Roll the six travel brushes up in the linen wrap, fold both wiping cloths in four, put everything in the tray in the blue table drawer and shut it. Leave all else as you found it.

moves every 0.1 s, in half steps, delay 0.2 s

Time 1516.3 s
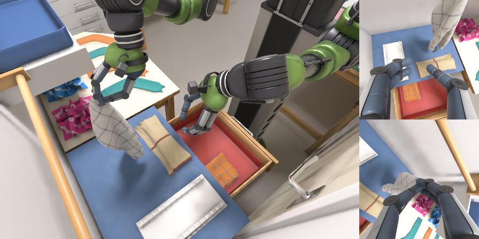C556 R450594331442571461421439506000t500498644i512502646m488509646e512579420 L501613326443580479469503595029t500524645i512478646m488478646e607586368

R501496508520474524500 L502502504500506507500
R502498511520474524500 L503500502500506507500
R503496510521474522500 L502500501499506509500
R503498510521472522500 L502500504497506508500
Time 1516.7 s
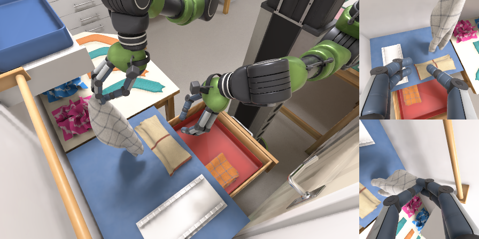C556 R450593332438567458432428485000t500498644i512502646m488509646e513579420 L500613326439577480472503596029t500524645i512478646m488478646e608586369

R501496508521472522500 L502500504497506508500
R500498510524474522500 L500500503499506509500
R500498510524474522500 L500500503499504509500
R501498508525474520500 L500500503499504509500
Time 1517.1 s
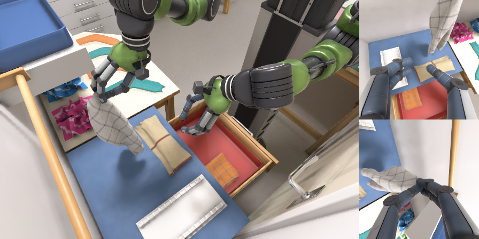C556 R450593334437564456447423464000t500498644i512502646m488509646e515580420 L501613326435574482476503597029t500524645i512478646m488478646e609585371

R501498508525474520500 L502500504499506509500
R501498508524476517500 L502502504497506508500
R501498506516482512500
L500500503499502502500
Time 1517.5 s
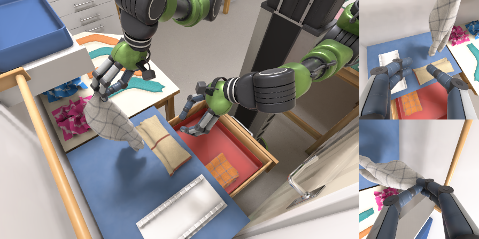C556 R450593335436562455467425443000t500498644i512502646m488509646e516580420 L500613326430569484480502598029t500524645i512478646m488478646e610585372

hold
hold
hold
hold
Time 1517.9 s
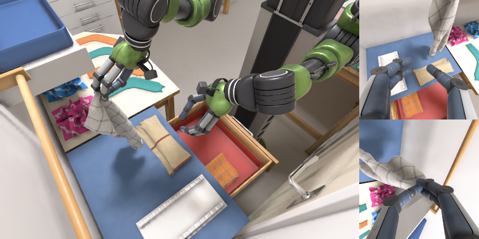C556 R450593335436562454471426439000t500498644i512502646m488509646e516580420 L500614327429569484480503598029t500524645i512478646m488478646e610585372

hold
L502498504
hold
hold
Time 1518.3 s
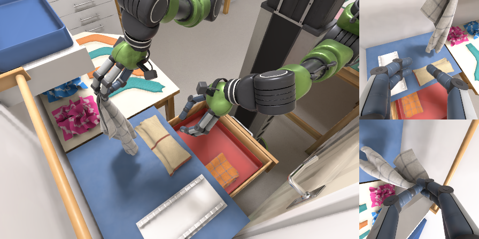C556 R450593335436562454471426439000t500498644i512502646m488509646e517580420 L500614327429569484480503598029t500524645i512478646m488478646e610585372

hold
R502500504510492507500 L500500503499502504500
R501500506519482511500 L502500504500504507500
R501498508526476516500 L502500504499506509500
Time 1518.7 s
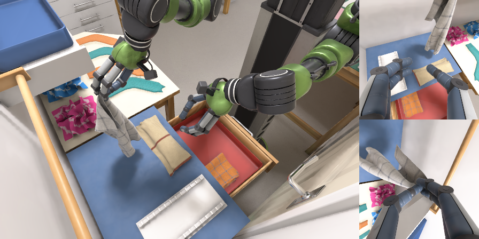C556 R450593335436562455471426439000t500498644i512502646m488509646e517580420 L500614327429569484480503598029t500524645i512478646m488478646e610585372

R500498507527474517500 L502500504499506509500
R501498508527474517500 L500500503499506509500
R500498507527474517500 L500502503499506509500
R500498507527474517500 L500502503499508509500
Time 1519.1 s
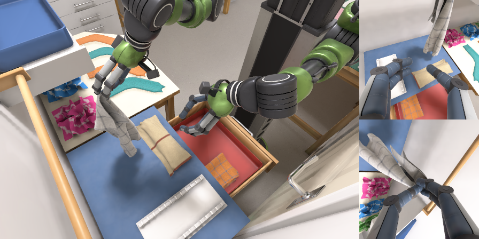C556 R450593336437563455488435425000t500498644i512502646m488509646e517580420 L500614327425565486484502599029t500524645i512478646m488478646e611585373

R501498506528474515500 L502502504497508508500
R503498507530474514500 L502500504496506509500
R501498506528472512500 L502500504497506510500
R501498506527472510500 L500500503499506509500
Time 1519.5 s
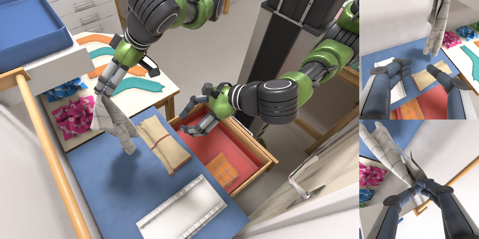C556 R450593337438565456507449414000t500498644i512502646m488509646e518580420 L500614327421561489488503599029t500524645i512478646m488478646e611585374

R501498506527472510500 L500500503499506509500
R501498506529472508500 L500500503499506509500
R501498506529472508500 L502502504499506509500
R501498506529472508500 L502502504499508509500
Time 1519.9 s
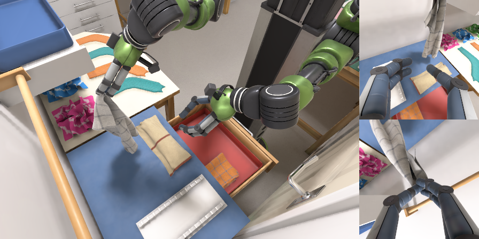C556 R450593337442569457526465410000t500498644i512502646m488509646e519580419 L500614328417556491492503600029t500524645i512478646m488478646e611585374

R501498506529472508500 L502502504499508509500
R501498506529470508500 L500500503496506509500
R501498506527470507500 L500500503497506510500
R501498506527470507500 L499502504499506509500
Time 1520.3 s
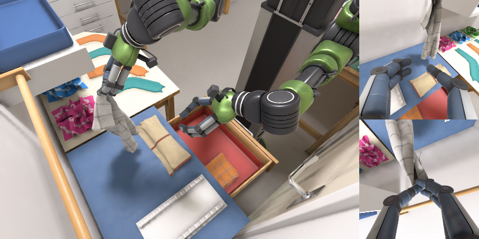C556 R450593338447575460546486412000t500498644i512502646m488509646e519580419 L500615328414550495496504600029t500524645i512478646m488478646e610585374

R501496506527470507500 L500502503499506509500
R501496506527470504500 L500500503499508509500
R502498504527468504500 L502500504497508510500
R501498506525468503500 L502500504497506510500
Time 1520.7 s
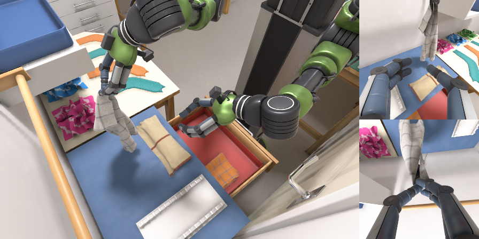C556 R450593339450579463560501420000t500498644i512502646m488509646e519580419 L500615328411546497499505600029t500524645i512478646m488478646e610585374

R501498506525468503500 L501502506497506510500
R501496506523468502500 L501502506499508509500
R501496506523466502500 L500500503497508508500
R501498506523466502500 L500500503496508509500
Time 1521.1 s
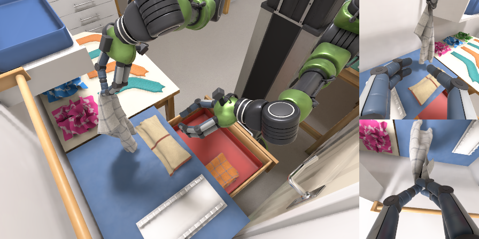C556 R450593339456584467575514435000t500498644i512502646m488509646e519580420 L500615329408540501504506600029t500524645i512478646m488478646e609585374

R501498506523466502500 L500502503497506510500
R501498506523468502500 L502502504499506509500
R501498506520470502500 L502502504499506509500
R502498504516476502500 L500500503498506506500
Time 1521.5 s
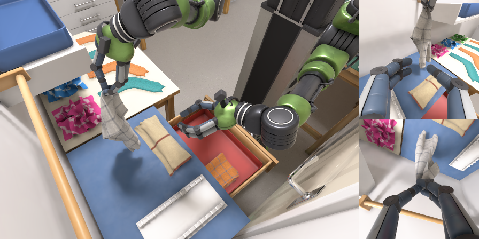C556 R450593340462588471587523455000t500498644i512502646m488509646e519581421 L500615329406534504508508599029t500524645i512478646m488478646e608585374

R502498504512484501500 L500500503499504504500
hold
hold
R502498501500498500500 L500498503499500502500
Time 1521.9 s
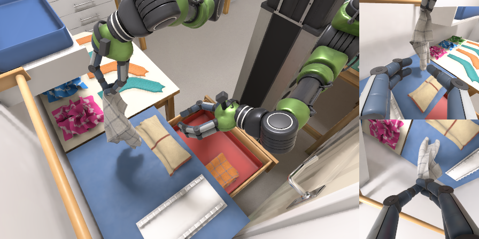C556 R450593340465590475592527470000t500498644i512502646m488509646e519581421 L500616329405531507511509599029t500524645i512478646m488478646e607585373

hold
hold
R500500503
hold
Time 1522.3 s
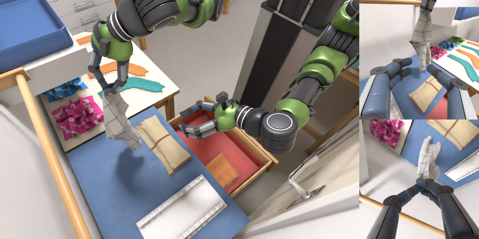C556 R450593340465591475592527471000t500498644i512502646m488509646e519581421 L499616329405530507511510599029t500524645i512478646m488478646e607585373

hold
hold
hold
hold
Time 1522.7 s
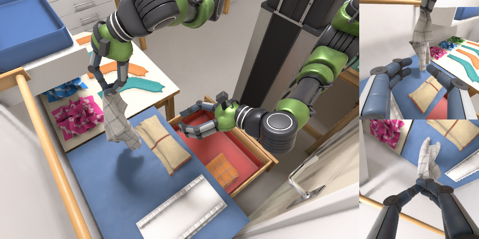C556 R450593340465591475592527471000t500498644i512502646m488509646e519581421 L499616329405530507511510599029t500524645i512478646m488478646e607585373

hold
hold
hold
hold
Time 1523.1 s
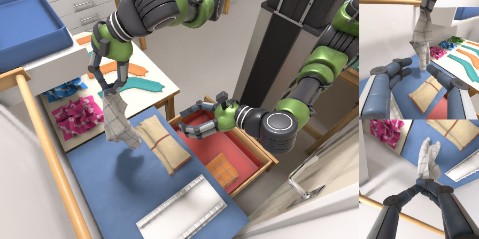C556 R450593340465591475592527471000t500498644i512502646m488509646e519581421 L499616329405530507511510599029t500524645i512478646m488478646e607585373

hold
hold
hold
hold
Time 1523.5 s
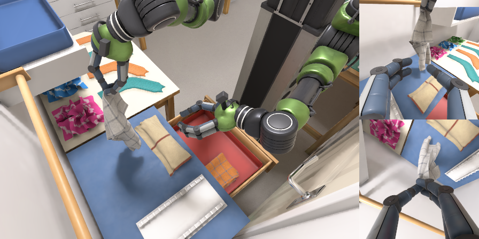C556 R450593340465591475592527471000t500498644i512502646m488509646e519581421 L499616329405530507511510599029t500524645i512478646m488478646e607585373

hold
hold
hold
hold
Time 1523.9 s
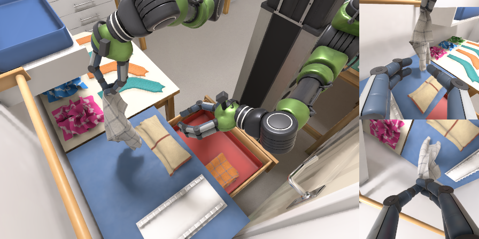C556 R450593340465591475592527471000t500498644i512502646m488509646e519581421 L499616329405530507511510599029t500524645i512478646m488478646e607585373

hold
hold
hold
hold
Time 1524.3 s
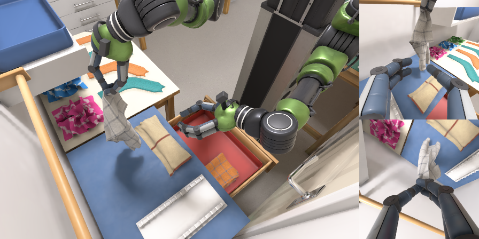C556 R450593340465591475592527471000t500498644i512502646m488509646e519581421 L499616329405530507511510599029t500524645i512478646m488478646e607585373

hold
hold
hold
hold
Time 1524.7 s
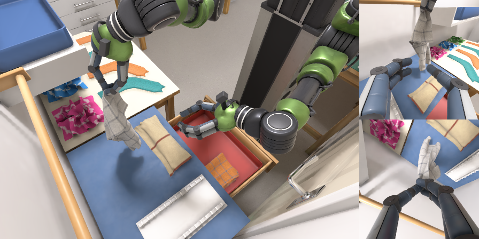C556 R450593340465591475592527471000t500498644i512502646m488509646e519581421 L499616329405530507511510599029t500524645i512478646m488478646e607585373

R500498503498504499500 L498498503
R500498503496506499500 L497498505500498500500
R500498503492512497500 L491498509500496500500
R502498504489516495500 L489498512500492503500
R502498504487518494500 L485498514500492503500
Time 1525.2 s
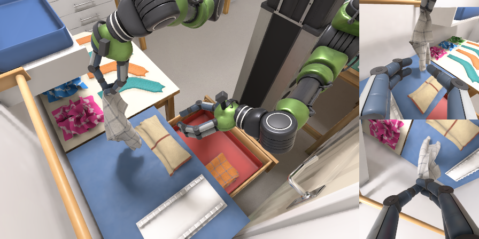C556 R450593340465590475591527469000t500498644i512502646m488509646e519581421 L499616330405530507510510599029t500524645i512478646m488478646e607585373

R502498504485520494500 L484498516500492503500
R500498503485522494500 L482498514499492502500
R502498501485522494500 L482498514498490503500
R502498501485522494500 L482498514499490504500
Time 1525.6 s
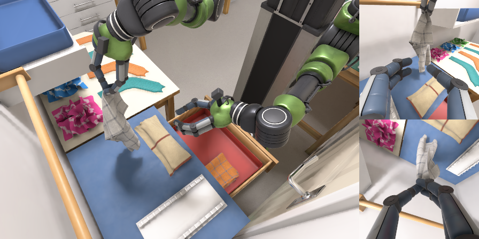C556 R450593340466589471588520456000t500498644i512502646m488509646e518580421 L496615332404529502505510599029t500524645i512478646m488478646e609585373

R502500504485520494500 L482498514499490504500
R500500503485520494500 L482498514500492503500
R502500504486520492500 L484498516500492503500
R502498501486522492500 L483498517500492503500
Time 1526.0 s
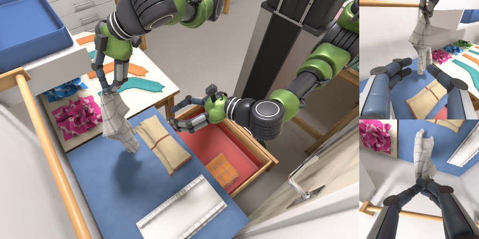C556 R450593340465588468582513445000t500498644i512502646m488509646e518580420 L493615334404527497499510599029t500524645i512478646m488478646e611585374

R502498501486522492500 L482498514499492502500
R500498503485522494500 L482498514498492503500
R502498504485520494500 L482498514498490503500
R502500504485520494500 L484498516500490503500
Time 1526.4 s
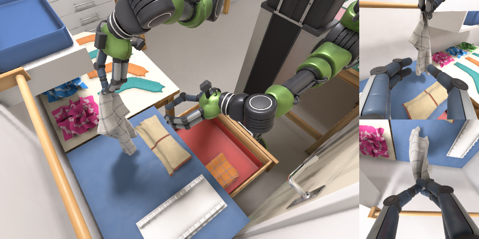C556 R450593340464587465574503433000t500498644i512502646m488509646e517580419 L489615336404526492494510599029t500524645i512478646m488478646e613584373

R503500502486522495500 L484498516500492503500
R502500504486522495500 L482496514500492503500
R502498501485522494500 L482498514499492504500
R500498503486520492500 L482498514499492504500
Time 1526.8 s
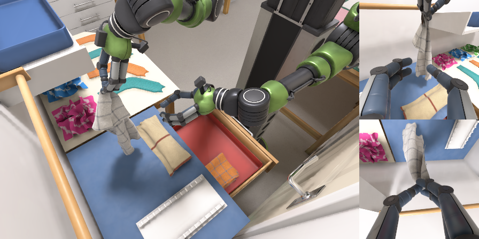C556 R450593340463584461565494424000t500499644i512502646m488509646e517580420 L486615338404524486488510599029t500524645i512478646m488478646e615584372

R502498501486520492500 L482498514500492503500
R502498504485520494500 L481498516499490502500
R502498504485522494500 L482498514499490502500
R502500504485520494500 L484498516499492502500
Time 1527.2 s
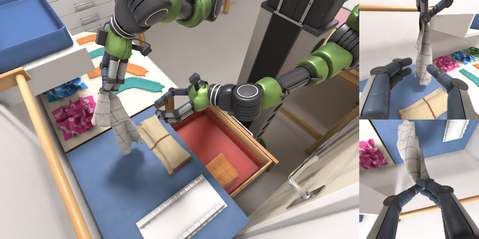C556 R450593340460582459552483416000t500499644i512502646m488509646e517580419 L482615340405522480482510598029t500524645i512478646m488478646e615584370

R502498501487520494500 L485498514500492503500
R502500501489514495500 L487498511
R500498503492510497500 L491498509500496503500
L497498505499498502500
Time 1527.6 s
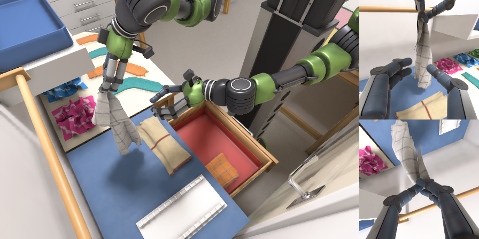C556 R450593340458580457541474412000t500499644i512502646m488509646e516580419 L478615343406521475476510597029t500524645i512478646m488478646e615585368

R503498502498504499500 L499498504
hold
R502498501500500500500
hold
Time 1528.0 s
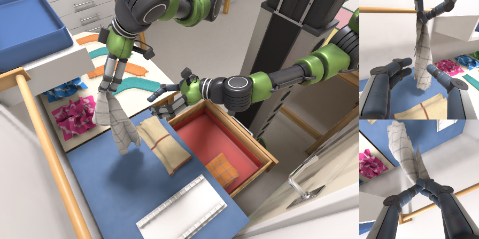C556 R450593341457579456537471412000t500499644i512502646m488509646e516580419 L477614343406520474475510596029t500524645i512478646m488478646e615585367

hold
hold
hold
hold
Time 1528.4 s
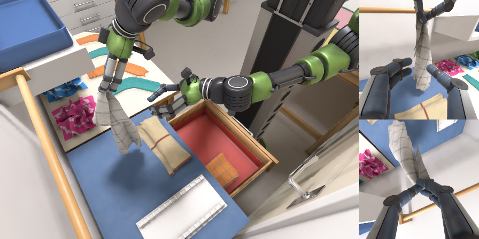C556 R450593340457579456537471412000t500499644i512502646m488509646e516580419 L477614343406520474475510596029t500524645i512478646m488478646e615585367

hold
hold
hold
hold
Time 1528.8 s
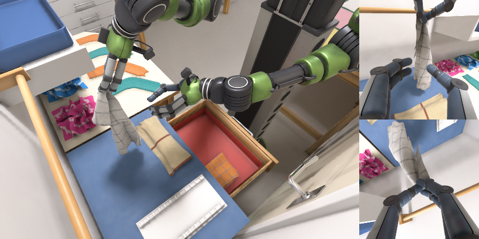C556 R450593340457579456537471412000t500499644i512502646m488509646e516580419 L477614343406520474475510596029t500524645i512478646m488478646e615585367

hold
hold
hold
hold
hold
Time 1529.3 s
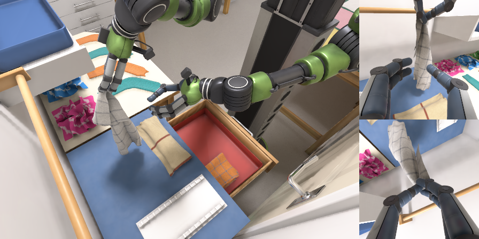C556 R450593340457579456537471412000t500499644i512502646m488509646e516580419 L477614343406520474475510596029t500524645i512478646m488478646e615585367

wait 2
L498498499
L493498495
L487496491
L482494487
L480494483
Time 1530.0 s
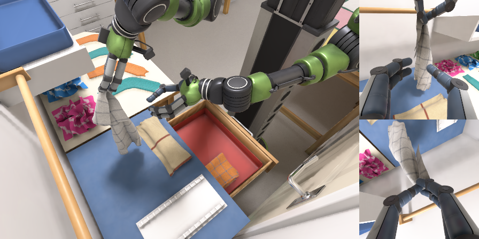C556 R450593340457579456537471412000t500499644i512502646m488509646e516580419 L477614342406520474475510596029t500524645i512478646m488478646e615585367

L478494482
L477494481
L476492483
L477494484
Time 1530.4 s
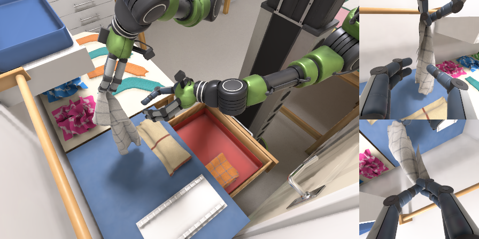C556 R450593340457579456537471412000t500499644i512502646m488509646e516580419 L473613339406520474475510596029t500524645i512478646m488478646e611585366

L474494484
L474498484
L472498488
L473502490
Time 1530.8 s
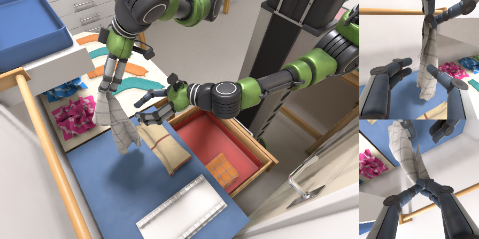C556 R450593340457579456537471412000t500499644i512502646m488509646e516580419 L468613336406520474475510596029t500524645i512478646m488478646e606586365

L470502494
L473506496
L475504497
L480504498
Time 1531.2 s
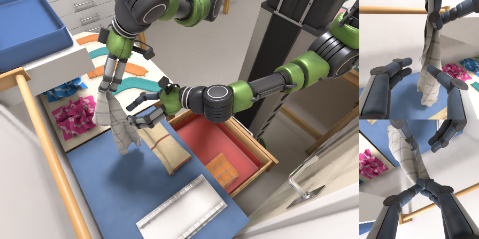C556 R450593340457579456537471412000t500499644i512502646m488509646e516580419 L463613334406520474475510596029t500524645i512478646m488478646e600587363

L487502498
L493500500
hold
hold
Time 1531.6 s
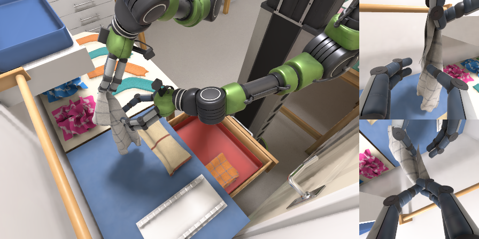C556 R450593340457579456537471412000t500499644i512502646m488509646e516580419 L459614333406520474475510596029t500524645i512478646m488478646e596587361

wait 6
Lt500495500i500504500m500504500
hold
Lt500495500
Lt500495500i500504500m500504500
